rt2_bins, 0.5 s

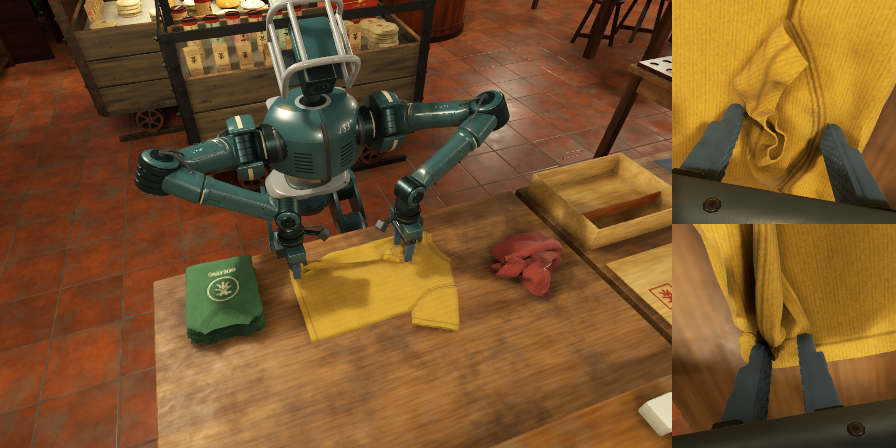R 349 -160 817, 0 0 -100, 100 -2 0, 21. L 373 148 817, 1 0 -100, -100 0 -1, 60. Base. Camera 1102 -277 1691, -70 22 -68, 32 95 -2

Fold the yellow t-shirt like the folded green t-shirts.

0 127 128 128 128 128 128 205 126 128 132 128 128 128 116 128 128 128
